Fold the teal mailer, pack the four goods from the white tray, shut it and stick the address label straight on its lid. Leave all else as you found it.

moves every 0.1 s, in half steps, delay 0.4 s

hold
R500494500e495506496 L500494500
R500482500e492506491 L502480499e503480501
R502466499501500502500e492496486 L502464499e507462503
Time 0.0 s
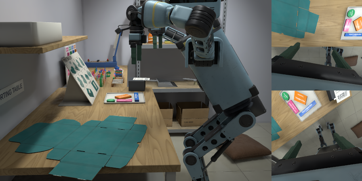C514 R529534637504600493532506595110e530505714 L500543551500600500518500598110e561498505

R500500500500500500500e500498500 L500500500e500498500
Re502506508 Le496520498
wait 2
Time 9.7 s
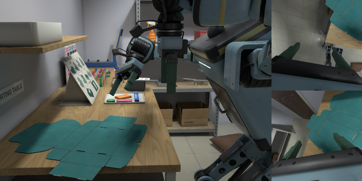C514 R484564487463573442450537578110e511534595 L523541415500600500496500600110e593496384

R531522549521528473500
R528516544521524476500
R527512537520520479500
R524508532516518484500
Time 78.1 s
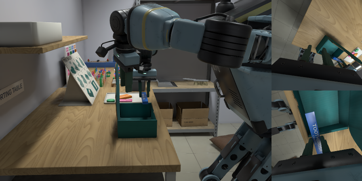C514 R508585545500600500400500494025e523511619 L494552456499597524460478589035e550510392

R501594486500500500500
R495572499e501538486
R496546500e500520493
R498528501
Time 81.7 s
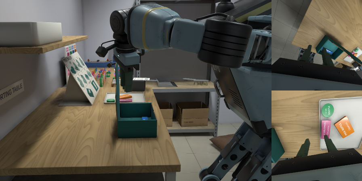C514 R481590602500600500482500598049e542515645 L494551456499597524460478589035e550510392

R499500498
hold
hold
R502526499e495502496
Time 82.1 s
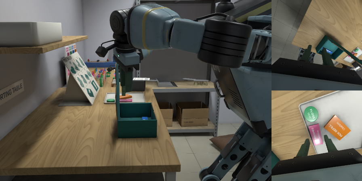C514 R479598611500600500498500600049e544519647 L494551456499597524460478589035e550510392

R503548501
R501542502
R500528500
R500518500
R500512500
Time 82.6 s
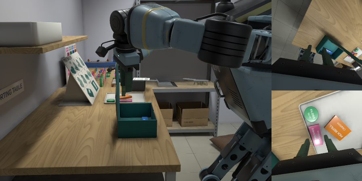C514 R479601611500600500498500600049e543519646 L494551456499597524460478589035e550510392

hold
hold
hold
R500502500
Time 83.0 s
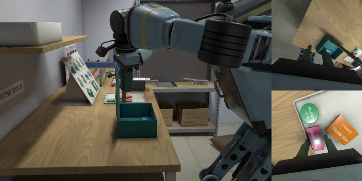C514 R479608611500600500498500600049e542522645 L494551456499597524460478589035e550510392

R501500502
R499500510
R500500519
R499506514
R500510504
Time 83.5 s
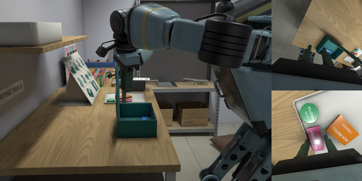C514 R479608611500600500498500600049e542522645 L494552456499597524460478589035e550510392

R501510502
R501510502502500499497
hold
R501510502502500499497
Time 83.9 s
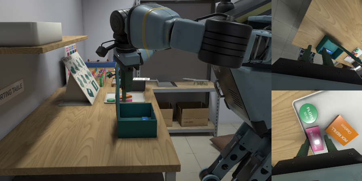C514 R479608613500600499498501600049e543522646 L494551456499597524460478589035e550510392

hold
R502510503503500501497
hold
R502510503503500498497
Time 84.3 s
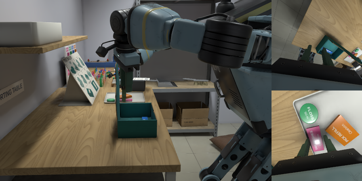C514 R479608613500600499498501600044e543523646 L494552456499597524460478589035e550510392

hold
hold
hold
R500504504
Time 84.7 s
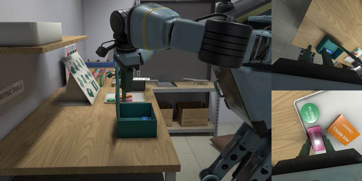C514 R479608613499600499498501600041e543523646 L494552456499597524460478589035e550510392

R502494503
R502474503
R500446500501500502497
R500446500e510474508
R500472500
hold
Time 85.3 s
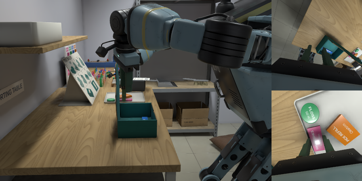C514 R479607613500600500498500600039e543522646 L494552456499597524460478589035e550510392

hold
hold
hold
hold
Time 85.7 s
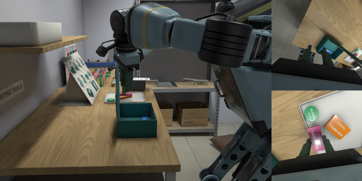C514 R479598613499600500498500600039e545518647 L494551456499597524460478589035e550510392

R531476465
R560450432
R567442416500498500500
R560452409499498498500e490478492
R542468398499498498500e468480473
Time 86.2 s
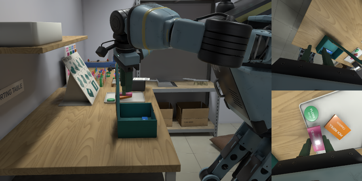C514 R480598613500600500498500600039e545518647 L494552456499597524460478589035e550510392

R527480389501498497500e447486455
R516488381e435490438
R510494380499498498500e435494429
R508498381e438496423
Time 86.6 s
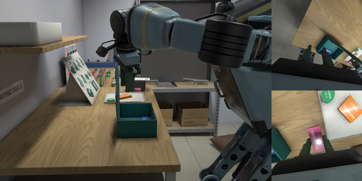C514 R493587593499600500497500600039e547514649 L494552456499597524460478589035e550510392

R507500382500498500500e440500415
R507500382500496500500e445502412
R506500380e451504406
R504500381e458500397
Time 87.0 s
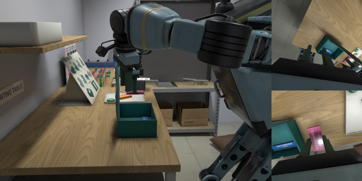C514 R496584567500600500496500600039e534511636 L494551456499597524460478589035e550510392

R504498381
R507500382
R507504382
R503510384e488512391
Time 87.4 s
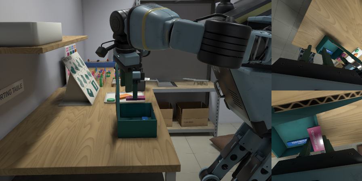C514 R497585541500600501494499600039e521512616 L494551456499597524460478589035e550511392

R499524393e497518397
R489560427e502540422
R481592465e505556450
R484592489e505554474
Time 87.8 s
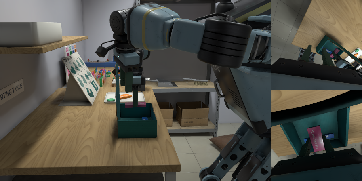C514 R498585514500600501494499600039e514513592 L494552456499597524460478589035e550510392

R488570500
R493548504
R498530501
R500516500
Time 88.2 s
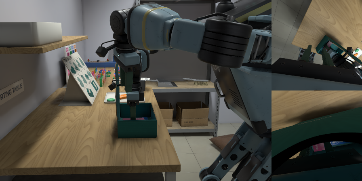C514 R496599500500600501494499600039e514522573 L494552456499597524460478589035e550510392

R500510500
hold
hold
R500510500500500500507
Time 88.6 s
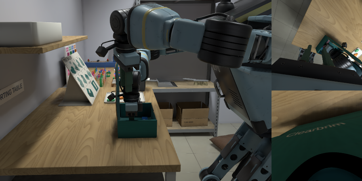C514 R495608500500600500494500600039e515528571 L494551456499597524460478589035e550510392

hold
hold
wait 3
R498490501
R501468502
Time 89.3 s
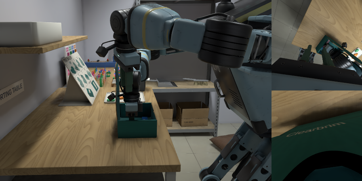C514 R495608500499600500494500600039e515529571 L494551456499597524460478589035e550510392

R507436503
R515402505e492438518
R516396528e493430544
R514418566e496446575
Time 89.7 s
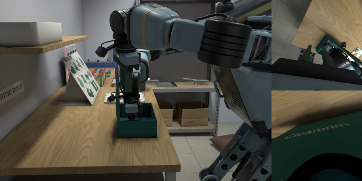C514 R495609500500600500494500600046e515529571 L494552456499597524460478589035e550510392

R508450600e501464604
R500478621e510478619
R497496628e519486619
R497500628501498497500
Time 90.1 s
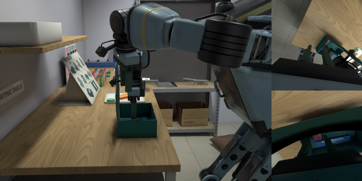C514 R498590503499600500494500600046e514517577 L494551456499597524460478589035e550510392

R497500628500490500524
R497500628500482500500
R494500627502478499500e552494599
R487502624502476499500e556492590
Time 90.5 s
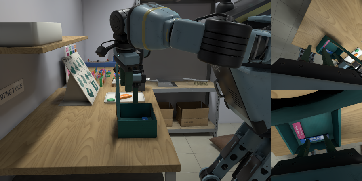C514 R498583527499600500494500600046e516511602 L494551456499597524460478589035e550510392

R478504623500476500500
R469510621500476500500
R461508619501474502500
R458512618503474501500e546506547
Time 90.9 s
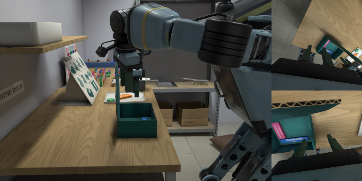C514 R497583556500600500482500598070e527511626 L494551456499597524460478589035e550510392

R457512619501476502500e540502537
R457510619501476502500
R457512619501474502500
R458516618500474500500
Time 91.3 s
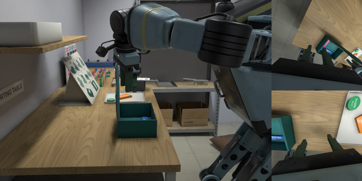C514 R491585583500600499464501593070e539513642 L494551456499597524460478589035e550510392

R465532609500478500500
R475556594503484501500e504518502
R484556568503490501500e499516498
R493530532
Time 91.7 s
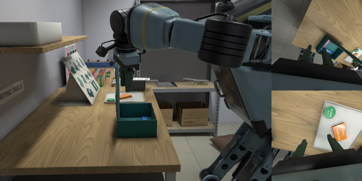C514 R482587609500600500447500585070e547515649 L494551456499597524460478589035e550510392

R497510507
hold
hold
R500500500
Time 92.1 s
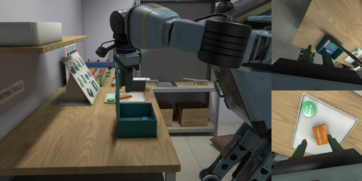C514 R477597630501600500437501577070e548519650 L494552456499597524460478589035e550510392

hold
hold
hold
R502498499
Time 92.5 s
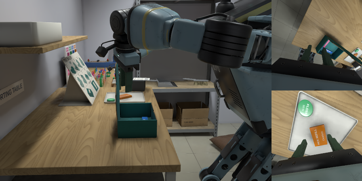C514 R476598631500600500436500577070e548519650 L494551456499597524460478589035e550510392

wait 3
R498526513
R499548522
R500548516
R499534505
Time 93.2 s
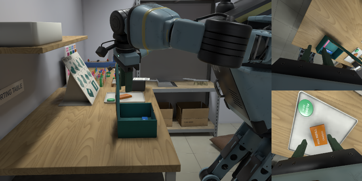C514 R477598631500600500436500577070e548519650 L494551456499597524460478589035e550510392

R498520501
R500512500
R500506500
hold
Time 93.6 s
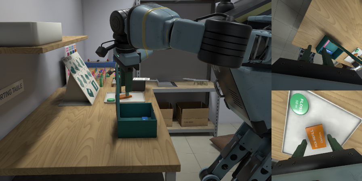C514 R476606634501600500436500577070e547522649 L494552456499597524460478589035e550510392

hold
R500500500500498500497
hold
hold
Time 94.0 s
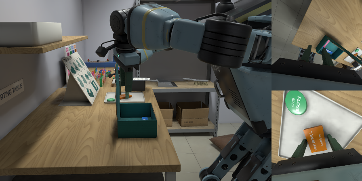C514 R476609634500600500436500577070e547524648 L494551456499597524460478589035e550510392

R500500500500500500497
hold
R500500500500500500497
hold
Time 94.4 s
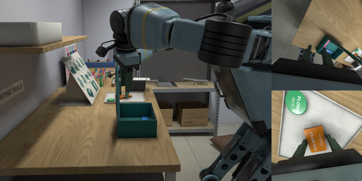C514 R476609634500600500436500577067e547524648 L494551456499597524460478589035e550510392

R500500500500500500497
hold
R500500500500500500497
hold
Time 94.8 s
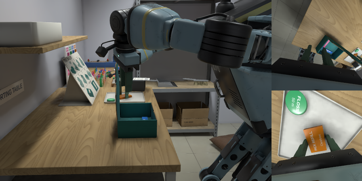C514 R476609634500600500436500577061e547524648 L494552456499597524460478589035e550510392

R500500500500500500497
hold
hold
R500494500
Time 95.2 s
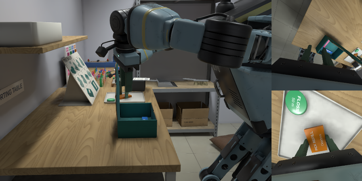C514 R476609634500600500436500577055e547524648 L494552456499597524460478589035e550510392

R500484500
R500466500
R500444500e510470508
R502448499e510474508
R500474500
hold
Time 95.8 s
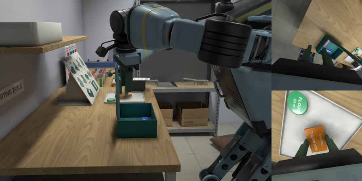C514 R476607634500600500436500577055e547523649 L494552456499597524460478589035e550510392

hold
hold
R535474465500506500500
R567448432500514500500
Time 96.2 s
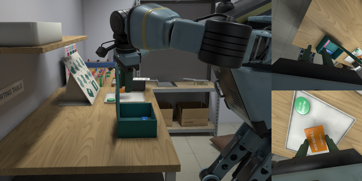C514 R476598634500600500436500577055e549519650 L494552456499597524460478589035e550510392

R574440417500522500500
R568450406499528498500
R546466394499530498500e492482495
R527482381499530498500e459484473
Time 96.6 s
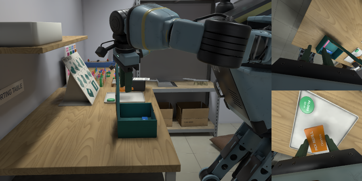C514 R481595629500600500438500579055e551518652 L494552456499597524460478589035e550510392

R516492374499530498500e442488460
R511496375499530498500e433496449
R510496376499530498500e430494441
R510500376499530498500e431494434
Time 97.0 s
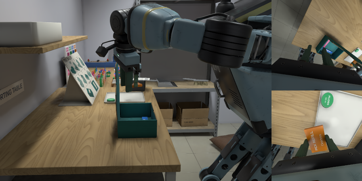C514 R493585608499600500456499590055e555514654 L494551456499597524460478589035e550510392

R510498376500530500500e432494424
R508498377500528500500e434496416
R505500376497518499500e439502413
R505500376e445504407
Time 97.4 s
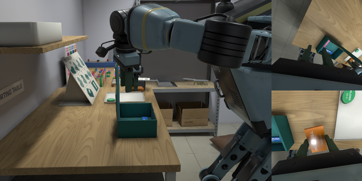C514 R495584580500600501478500597055e541513644 L494552456499597524460478589035e550510392

R504498377500500500500e450500397
R504500377e458502390
R504510377e466510388
R500522386e475518392
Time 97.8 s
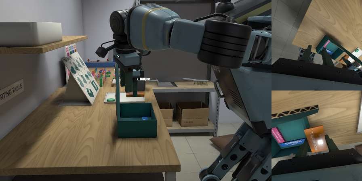C514 R497584552500600500494500600055e526512625 L494552456499597524460478589035e550510392

R491558422e486540422
R483592459e494556447
R483592487
R488572500
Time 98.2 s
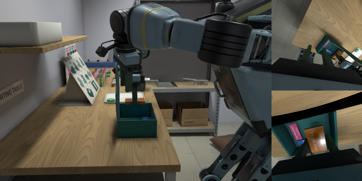C514 R497585524500600501494499600055e516513601 L494552456499597524460478589035e550510392

R495548503
R498530501
R498516501
R499510503
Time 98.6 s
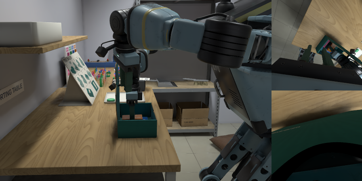C514 R494603516500600500494500600055e514523588 L494552456499597524460478589035e550510392

hold
R500500500
hold
hold
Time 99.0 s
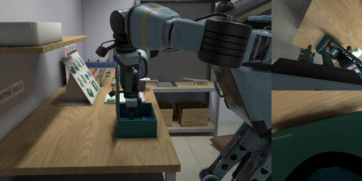C514 R494609516500600500493500600055e515528587 L494551456499597524460478589035e550510392

R500500500500500500508
hold
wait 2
R500496500
R500480500
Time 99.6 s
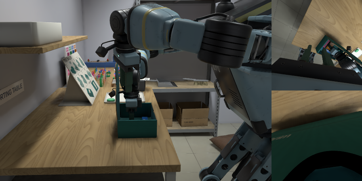C514 R494609516500600500493500600060e515528587 L494552456499597524460478589035e550510392

R501456502
R508424502e497450514
R517400509e498436524
R518406538e505442551
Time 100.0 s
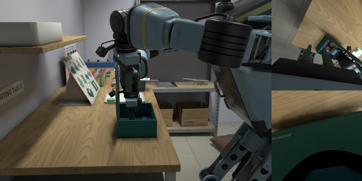C514 R494608516500600500493500600063e515528587 L494552456499597524460478589035e550510392

R513428573e513452576
R505460599
R500486614
R498498618
